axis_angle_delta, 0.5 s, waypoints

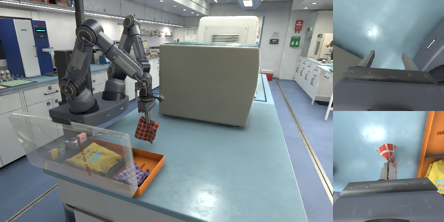R 466 -118 150, 0 15 -99, -1 -99 -15, 3. L 286 161 160, 1 -9 -100, -87 -49 4, 79. Base. Camera 932 -1031 579, -35 87 -34, 93 38 2

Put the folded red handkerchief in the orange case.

right position: 7.1 -7.3 -0.5; rotation: 1.00 -0.03 -0.01 8.6; gripper: 0.0
left position: 0.0 0.0 0.0
base: 0.0 0.0 0.0
